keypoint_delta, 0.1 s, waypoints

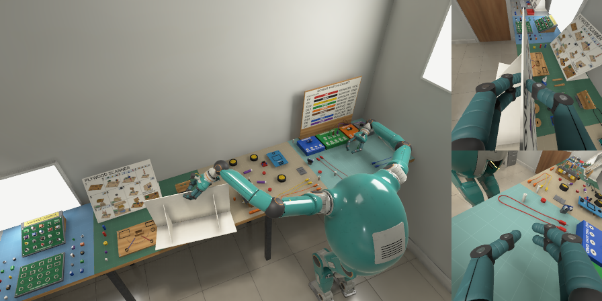R 755 1397 1518, -66 51 -55, -74 -34 58, 18, tips 0 -18 145, 12 17 146, -12 17 147. L -284 1089 936, -78 62 -11, -16 -2 99, 0, tips 0 5 145, 12 -11 145, -12 -6 145. Base. Camera 2305, -6 66 75, 100 8 0

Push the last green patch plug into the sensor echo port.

R500500500497499503504502498t500501500i500500500m500500500 L501499500t500474483i500520490m500528481 B506485500
